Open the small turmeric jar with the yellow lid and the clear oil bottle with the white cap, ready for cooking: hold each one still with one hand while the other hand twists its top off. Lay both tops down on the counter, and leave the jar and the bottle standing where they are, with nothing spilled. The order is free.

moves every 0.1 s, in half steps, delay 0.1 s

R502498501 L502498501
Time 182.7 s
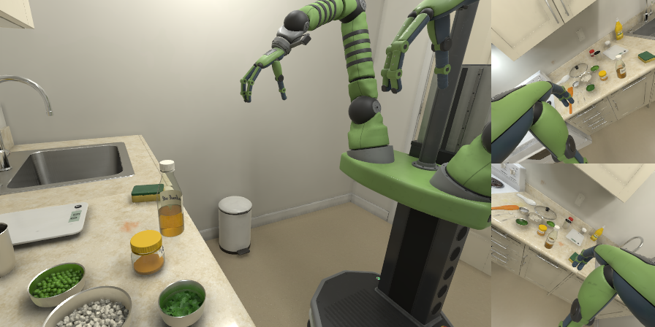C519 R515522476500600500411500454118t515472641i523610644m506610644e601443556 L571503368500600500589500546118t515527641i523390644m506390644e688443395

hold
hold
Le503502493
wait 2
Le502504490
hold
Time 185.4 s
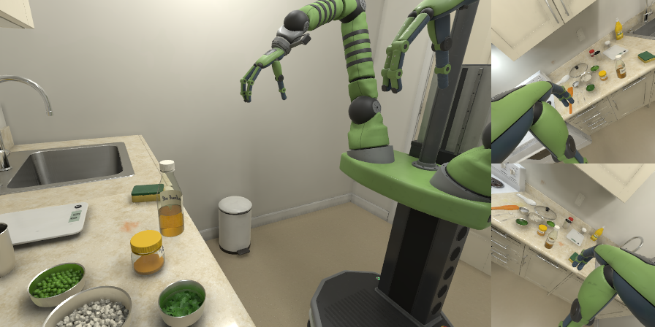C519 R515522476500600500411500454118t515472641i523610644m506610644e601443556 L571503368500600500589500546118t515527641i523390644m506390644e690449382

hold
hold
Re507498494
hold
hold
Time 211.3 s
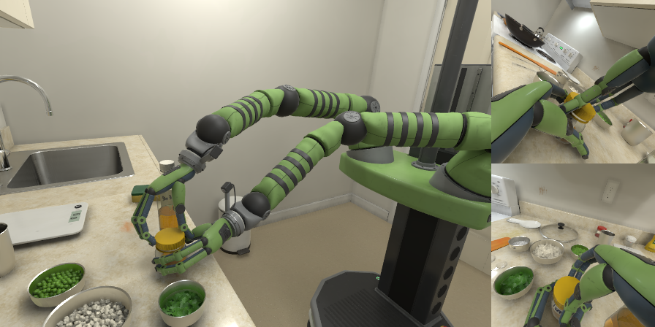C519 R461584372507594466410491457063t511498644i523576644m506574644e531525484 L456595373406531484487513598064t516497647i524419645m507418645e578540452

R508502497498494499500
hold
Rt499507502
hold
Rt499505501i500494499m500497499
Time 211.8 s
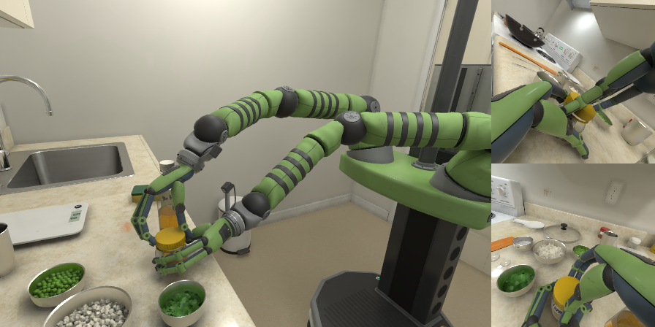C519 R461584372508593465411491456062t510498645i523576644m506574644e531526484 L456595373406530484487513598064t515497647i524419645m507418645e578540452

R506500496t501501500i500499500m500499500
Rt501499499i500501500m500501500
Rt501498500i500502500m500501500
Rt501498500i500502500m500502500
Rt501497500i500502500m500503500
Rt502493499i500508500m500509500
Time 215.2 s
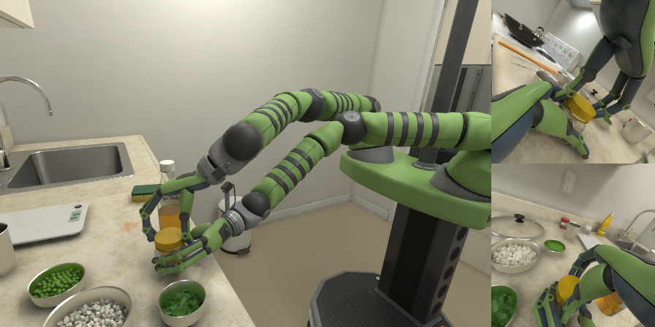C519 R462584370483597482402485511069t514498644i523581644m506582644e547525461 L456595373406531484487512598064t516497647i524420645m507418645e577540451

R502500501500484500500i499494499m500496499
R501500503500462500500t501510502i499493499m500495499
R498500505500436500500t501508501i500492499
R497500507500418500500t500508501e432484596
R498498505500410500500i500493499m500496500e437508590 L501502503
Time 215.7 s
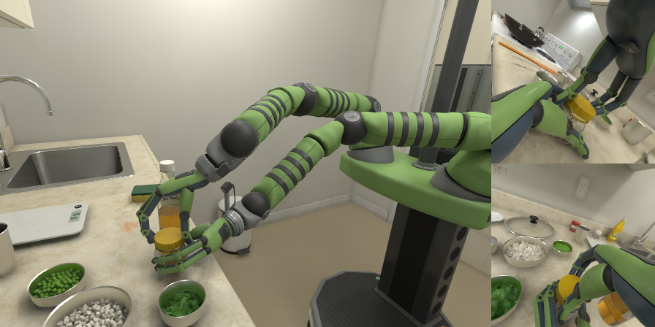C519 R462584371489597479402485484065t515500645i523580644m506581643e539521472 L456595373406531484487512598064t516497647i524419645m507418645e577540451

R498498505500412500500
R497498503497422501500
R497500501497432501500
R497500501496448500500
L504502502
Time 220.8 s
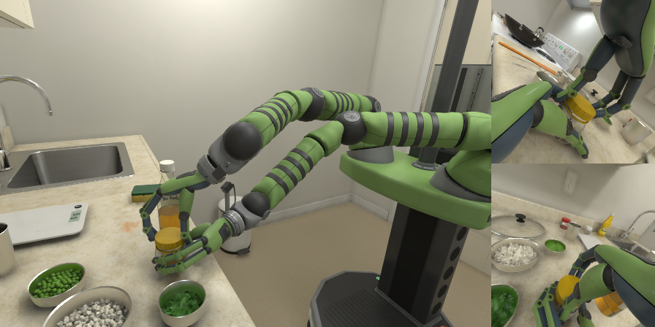C519 R462584370484597482401485505064t515500646i523579644m506579644e545523464 L456595373406531484487512598063t515497647i524419645m507418645e577540452

R499498506498418499500i499492499e430480600 Lt502483502
R499498506498412499500
R498498504498414499500
R499498502497422501500
R497498501497432501500
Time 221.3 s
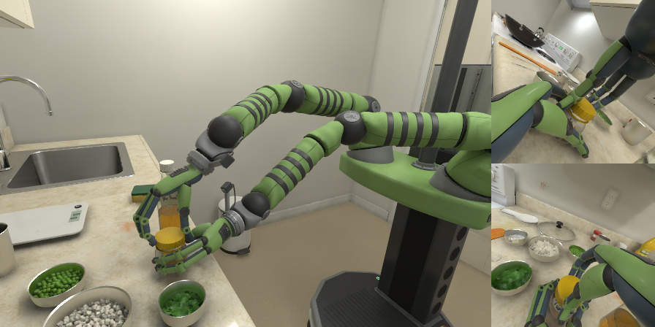C519 R462584371497597477414486452064t515500646i523579644m506579644e533522480 L456595373406531484487513598062t516496647i524419645m507418645e578540452

R499498502497448501500
R499498502498468499500
Rt499508501m501496499
hold
Rt496508501
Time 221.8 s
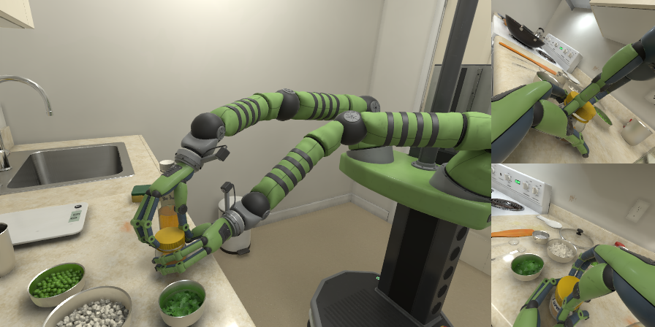C519 R461583371503597475427485433064t516499645i523578644m506578644e532528482 L456595373406531483487513598062t516496647i524419645m507418645e577540451

hold
hold
hold
R503500499
R503500497
hold
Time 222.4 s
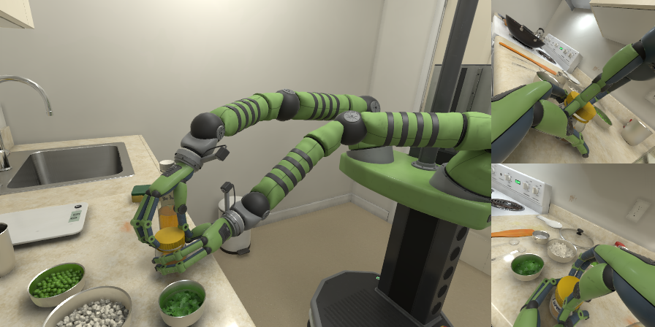C519 R461583371503597476427486434064t515499645i523578644m506578644e532528482 L456596373406530483487513598062t516496647i524419645m507418645e577540451

Lt500483501
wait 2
Rt499504501i500497500m500498500
Rt499500500i500501500m500499500
Rt500499500m500501500
Rt500498500i500502500m500502500
Ri500502500m500503500
Rt500497499i500503500m500503500
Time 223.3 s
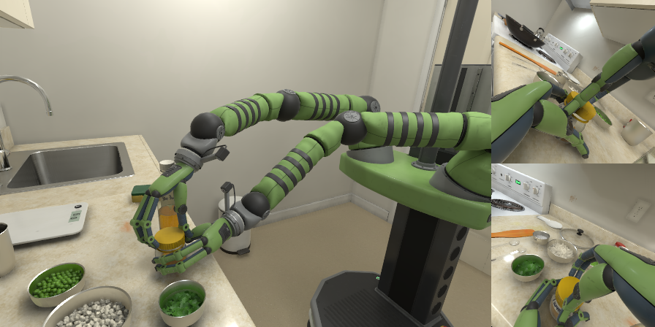C519 R462583371503597475427485433067t515498645i523579644m506580644e532528481 L456595373406530483487513598063t516497647i523419645m507418645e577540451

Rt500494498i500507500m500507500
Rt500493498
Rt500492498i500505500
R504500502t500492497
R504500502502502501500t499492497
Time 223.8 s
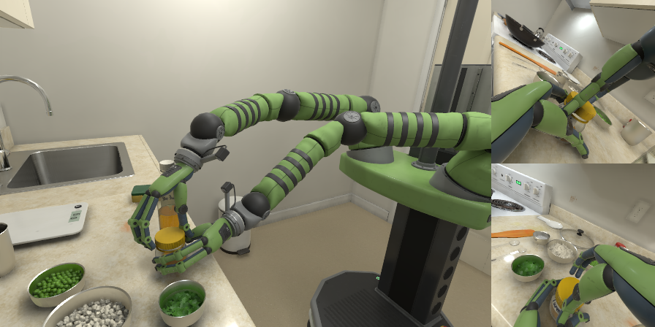C519 R461583371503597475427485433077t515495645i523587644m506587644e532528481 L456596374406530483487513598063t515497647i524419645m507418645e578540452

R505498502502508501500t499492497
R506498501502518501500t499491497
R506496501500530500500t499491496
R509496500500540500500t500491496e509472491
R510498498500552500500t501491496e517470477
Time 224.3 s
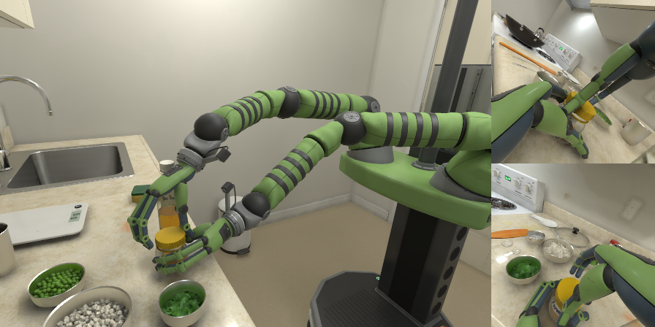C519 R461583371499597475419485443079t514493643i523587644m506587644e532524481 L456596374406530484487513598063t515497647i524419645m507418645e578540452

R512498497500560500500
R508498497500568500500t501493497
R505498498499570502500t500501500
R506500496501568503500t500505501
R506502496501562503500
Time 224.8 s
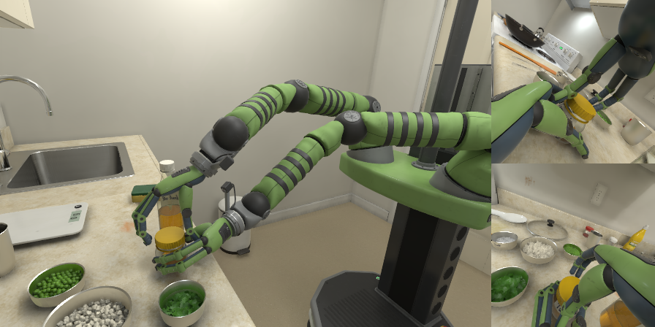C519 R462583370489597477402486483082t515491643i523587644m506587644e539520472 L456595374406531484487513598063t515497647i524419645m507418645e578540452

R506502496502556501500
R505500498502542501500
R505500498502526501500
Rt502500500
Rt503500500
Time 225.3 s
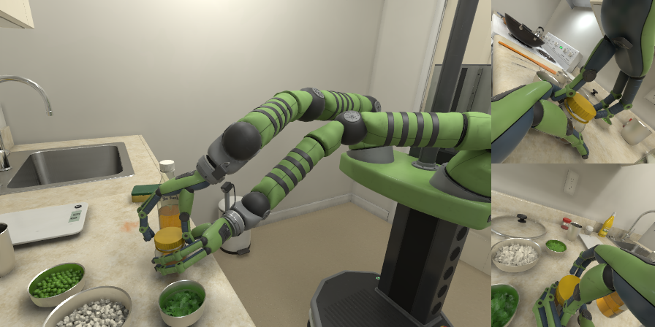C519 R462584370483597482402485510078t513494644i523587644m506587644e547525461 L456595373406531484488512598063t516497647i524419645m507418645e577540451

hold
Rt504500500
R504498500t503500500i500497500m500497500
R504498502i500495500m500495500
R501496503t502500500m500495500
Ri500495500m500495500
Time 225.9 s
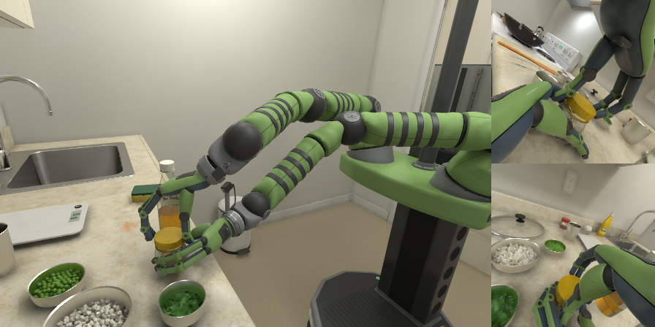C519 R462584370483597482402485510073t513495644i523583644m506583644e547525461 L456595373406531484488512598063t516497647i524419645m507418645e577540451

Ri500495500m500494500
Ri500495500m500494500
Ri500495500m500500499
Rt502504501i500499499m500499499
R504498500498498499500t502509502i500497499m500498499
R504498502498478499500t502512503i500494499m500496499
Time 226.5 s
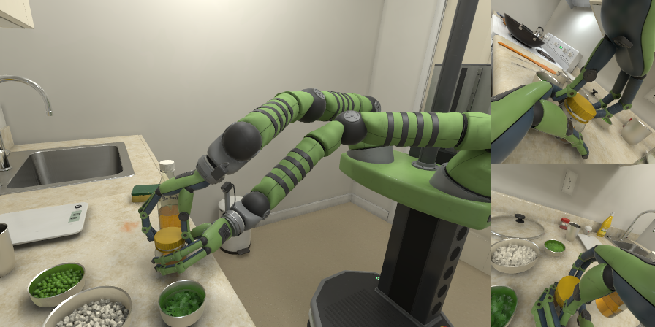C519 R461584370483597482402485510069t513496644i523579644m506580644e547525461 L456595373406531484487512598063t516497647i524419645m507418645e577540451

R500498504500456500500
R499500506500430500500t501510502i499492499m500494499
R499500506500414500500i499492499e434488597
R498498505498412499500
R498498505498416499500
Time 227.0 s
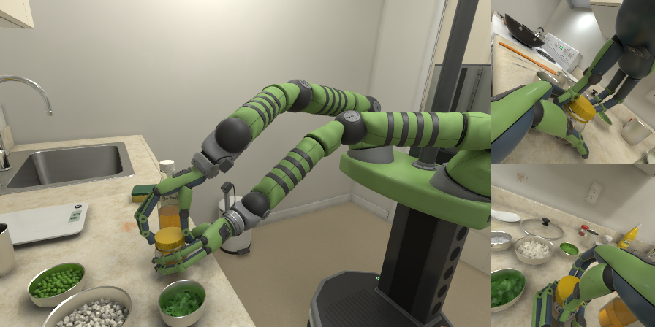C519 R462584371493597477406485468065t515498645i523579644m505579644e536520476 L456595373406531484487513598063t516497647i524419645m507418645e577540451

R497498503497426501500
R497498503497434501500
R497498501497454501500
R499500502
Rt498509502i500493499
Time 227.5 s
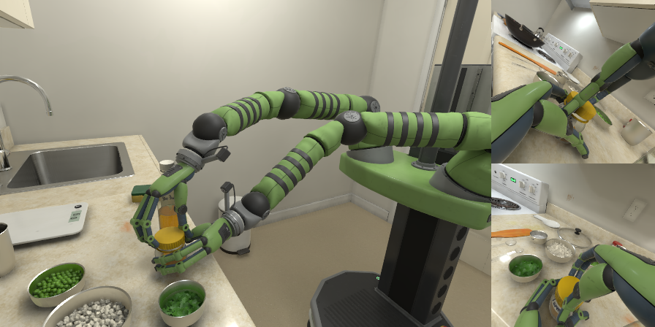C519 R461583371502597476427485434065t516498645i523578644m505578644e532528482 L456595373406531484487513598063t516497647i523419645m507418645e577540451

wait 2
Rt497508501i500494499m501497499
Rt499503501i500498500m500499500
R502498501t500499500i500501500m500501500
Rt500499500i500501500m500501500
Rt500498500i500502500m500502500
Rt499497499i500503500m500503500
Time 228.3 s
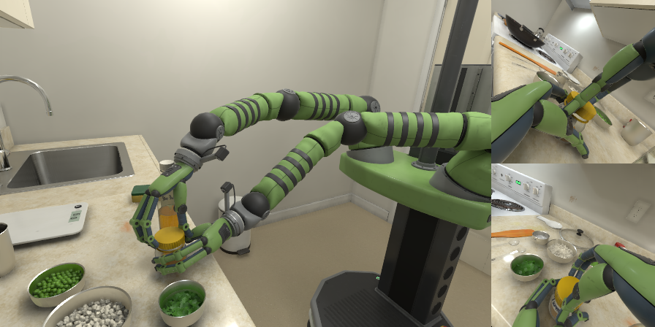C519 R461583371503597475427485433068t517497645i523579644m505580644e532528482 L456596373406530483487513598063t516497647i524419645m507418645e577540451

Rt499494499i500506500m500506500
Rt498494498i500507500m500507500
R504500500t498493497
Rt498493497
Rt498493497m501501500
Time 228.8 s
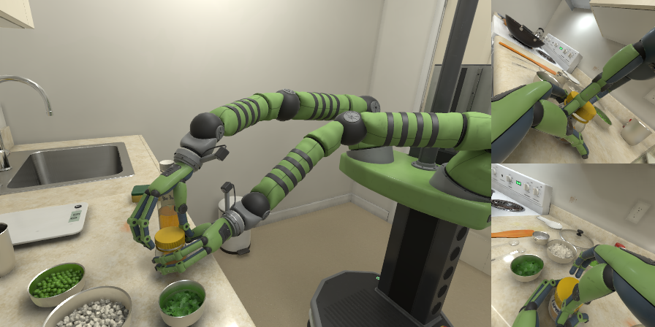C519 R461583371502597475427485433078t516494644i523587644m505587644e532528482 L456596374406530483487513598063t515497647i524419645m507418645e578540452

R505500502500504500500t498493497
R505498502502512501500t498492497
R506498501502522501500
R509496500502532501500t498491497
R512498499502542501500t499491496e514468484
R514498498500552500500
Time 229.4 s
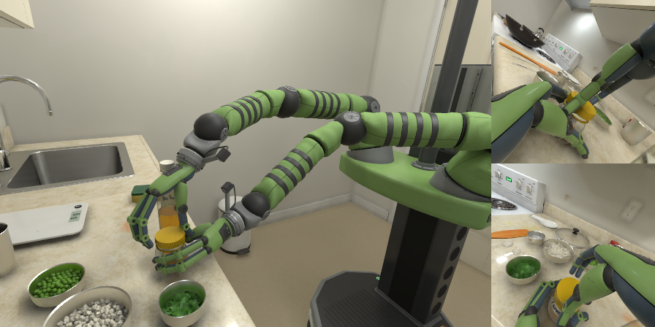C519 R461583371499597475420484442079t513493644i523587644m506587644e533523481 L456596374406530484487513598063t515497647i524419645m507418645e578540452

R515500496502562501500t502491496
R511500496501568503500t501492497
R507498494501568503500t501499499
R507500494500564504500t500504501
R507502494501558503500t500506502
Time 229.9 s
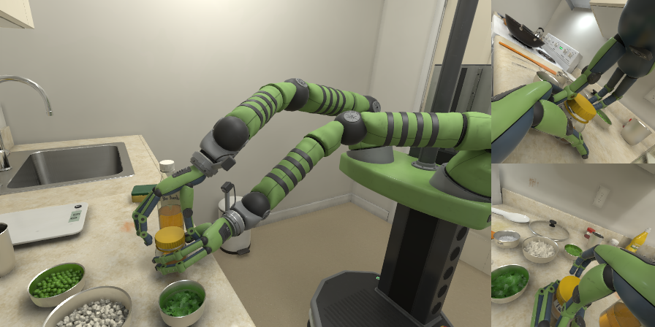C519 R462583370490597478404485476085t515488642i523587644m506587644e538519474 L456595374406530484487513598063t515497647i524419645m507418645e578540452

R507502494503550503500t500504501
R506500496502536501500
Rt501502500
hold
Rt503501500
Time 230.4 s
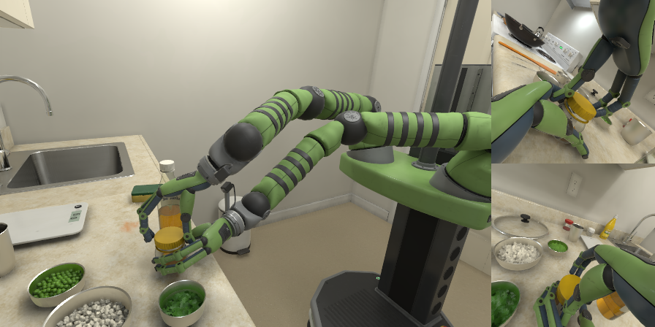C519 R462584370483597483402484507078t513494644i523587644m506587644e547524461 L456595373406531484487512598063t516497647i524419645m507418645e577540451

Rt504500500
hold
R503496499t503505501i500495500m500495500
R502494501t502505501
R501494503t502500500i500495500m500495500
Ri500495500m500499500
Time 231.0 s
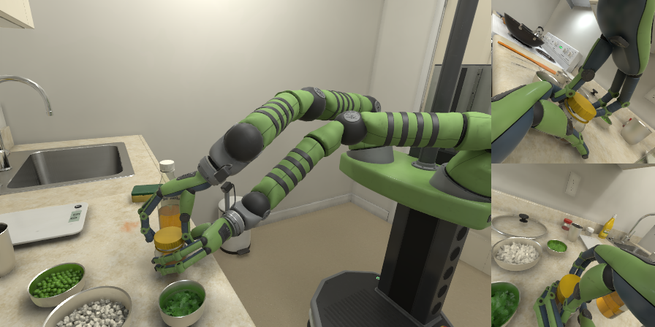C519 R462584370483597483402484507070t514498644i523583644m506584644e547524461 L456595373406531484488512598063t516497647i524419645m507418645e577540451

Ri500495500
Rt501502501i500499500m500499500
Rt501509502i499497499m500497499
Rt501514503i499494499m500495499
R501496503500490500500t502515503i499491498
R500496504500470500500t501514503i499490499m500494499
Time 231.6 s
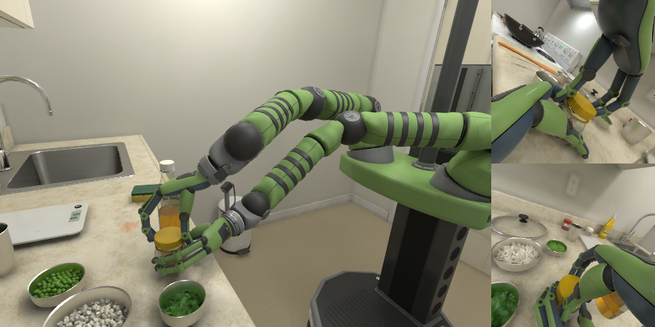C519 R462584370483597483402484506065t514501645i523580644m506582644e547524462 L456595373406531484487512598063t516497647i524419645m507418645e577540451

R498498508500444500500t501513502i499489498m500493499e442470579
R498498510500422500500
R498498510500412500500
R497498507499414502500
R496498505497420501500
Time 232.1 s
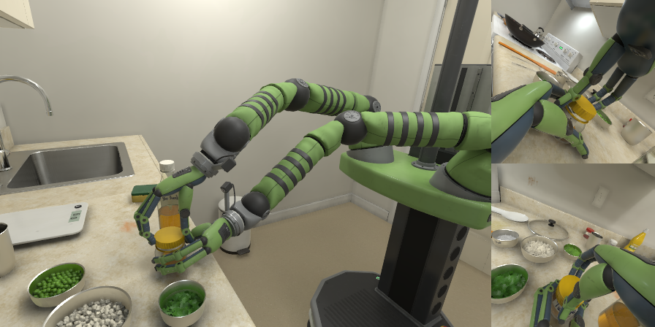C519 R462584371492597479407484466064t515501646i523579644m506580644e537519475 L456596374406531484487513598063t515497647i524419645m507418645e577540451

R496498505497430501500
R496498505496442500500
R497498503497462501500t499512502i500491499m500495499
hold
hold
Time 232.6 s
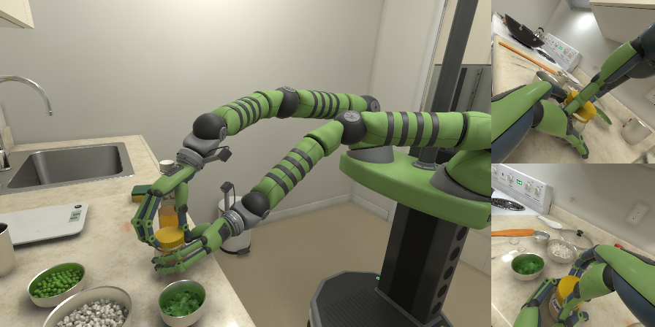C519 R462583371501597476429484431063t515501646i523578644m506580644e531527483 L456596374406531484487513598063t516497647i524419645m507418645e577540451

hold
R501500503
Rt497512502
hold
hold
R501498503
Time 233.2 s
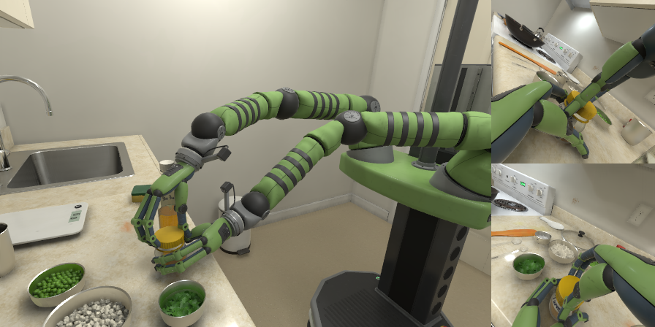C519 R462583371501597476430484431063t515501646i524578644m506580644e531527483 L456596374406531483487513598063t516497647i524419645m507418645e577540451

R502496501
R502494501
R502492501
R502490501
R502486501
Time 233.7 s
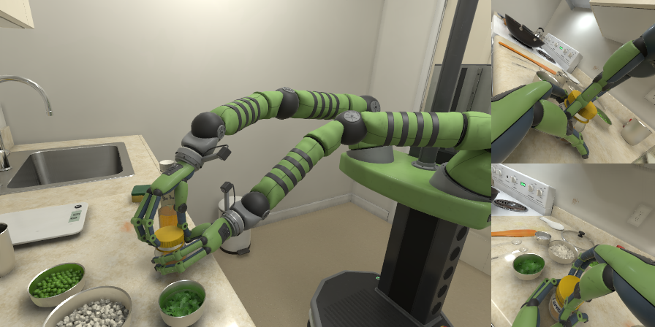C519 R461583371501597476430483431063t513501646i524578644m506580644e531527483 L456595374406531484487513598063t516497647i524419645m507418645e577540451

R502484501
R502480501
R502474501
R504466500
R504468500
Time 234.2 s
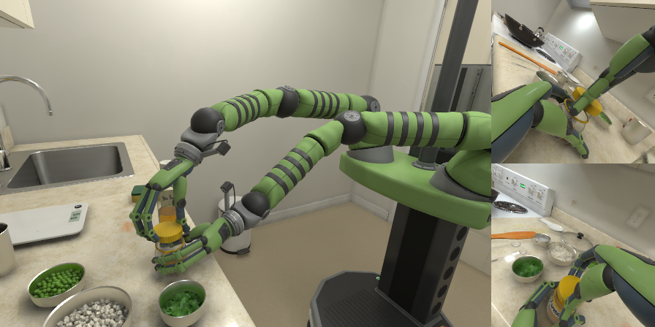C519 R461579371501597475430483431063t512502646i524578644m506581644e531525483 L456596374406531484487513598063t516497647i524419645m507418645e577540451

Rt502511502
hold
hold
hold
L502498501
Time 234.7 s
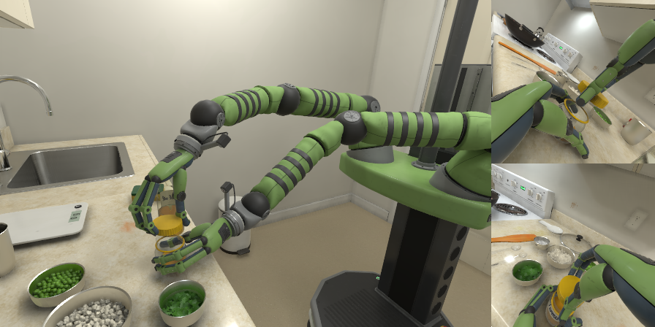C519 R461576371501597476430483431063t513501646i524578644m506580644e532524483 L456596374406531484487513598063t516497647i524419645m507418645e577540451

L502496501
hold
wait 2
L502496501
L492496498
L482496496
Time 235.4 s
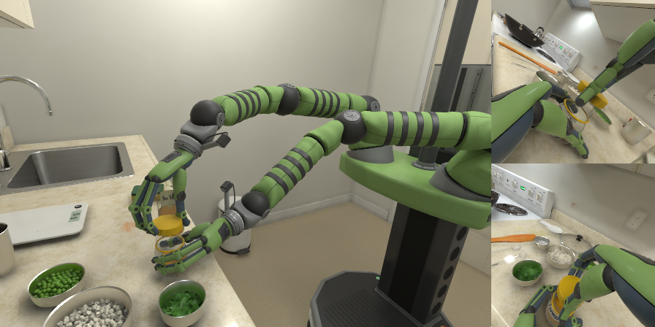C519 R461576371501597476430483431063t513501646i524578644m506580644e532523483 L456595374406531484487512598063t515497647i523419645m507418645e577539451

Rt502510501i498492498m500495499 L473498492
L469498490
L467498491
L467498491
L467498491
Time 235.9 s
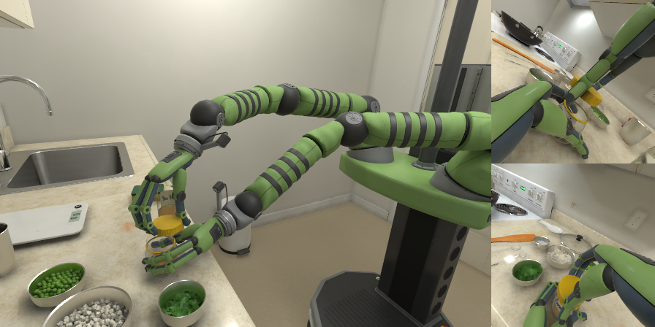C519 R461576371501597476430483431064t514501645i523579644m506581644e532523483 L450595373406531484487512598063t515497647i523419645m506418645e575540442

L473496492
L483496494
hold
hold
hold
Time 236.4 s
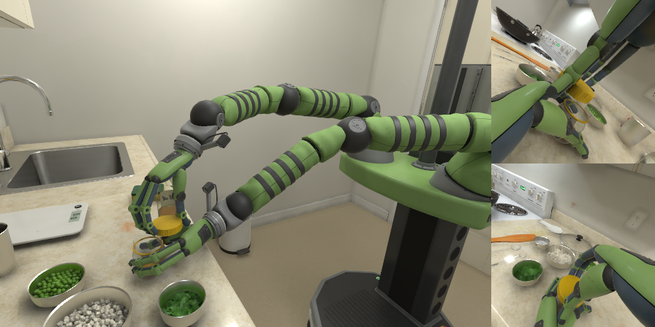C519 R461576371501597476430483431064t514501645i523579644m506581644e532523483 L445595371406531484487512598063t515497647i523419645m506418645e574542436

hold
R505474504 L503498499t500491501i499511498m500505499
R505448509501502498500e504484502 Lt499500500i500500501m500501500
R506412516e504466506 Lt500501500i500499500m500499500
R504392524501504498500t499510502e504456511 Lt500501500i500499500m500499500
R499376535503506499500 Lt501501500i500499499m500498500
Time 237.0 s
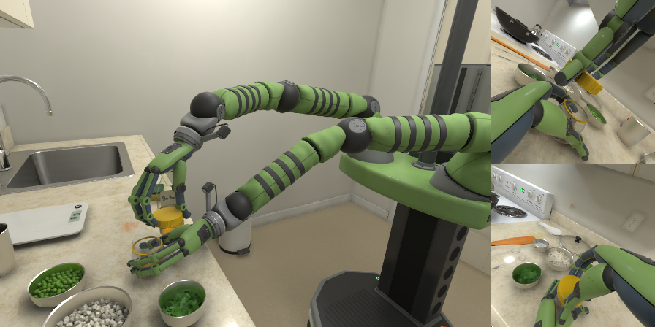C519 R461568373502597476429484431064t514501645i523579644m506581644e532518485 L445595371406531484487512598068t515500646i523417646m507416646e574542435

R494370546503506497500 Lt501502500i500498500m500498500
R484372563503508497500 Lt500510498i500490499m500490499
R474384581502508496500 L506496501t500515498i500484498m500487498
R460406598502510496500 L519490502t500516496m500487498
R449430611502510495500 L536482503t500511498i500493500m500493499e506482549
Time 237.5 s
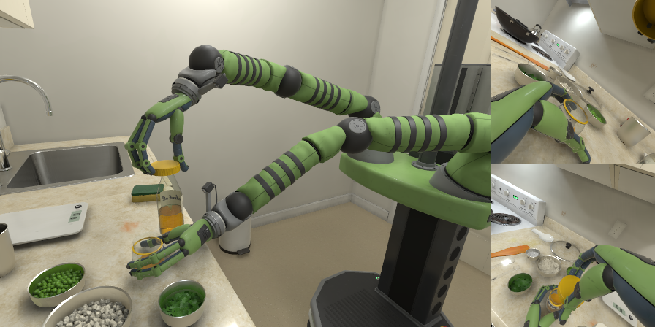C519 R458543384502597477426486435064t513501645i523579644m506581644e532506491 L445595371406531484487512598092t515511645i523404644m507404644e575541436

R441456620504510495500 L558468502
R436480625504510495500 L576456502m499500500
R433506623504510495500e479512556 L583446501i500501500
R432530616504512495500e479524552 L584442499t500499499
R436562601504514495500e474538543 L576444497e528470574
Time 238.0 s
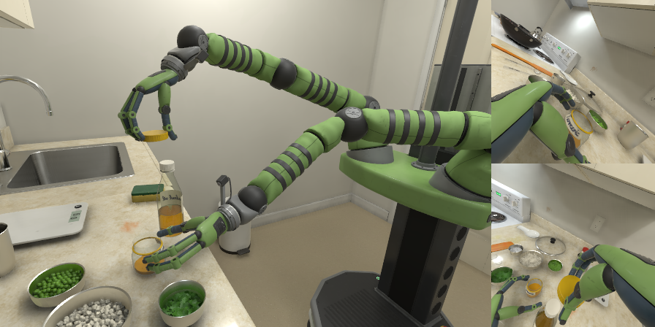C519 R445537408503598479421490440064t513501645i523579644m506581644e528505503 L457588372406531485488512599104t515519643i523400644m506400644e579535455

R444590580505516494500 L565454497e521458549
R457616551505518494500 L547468499e512458523
R469632525505518494500
R480638504504516495500t502510502i500492499
R487640494504514495500
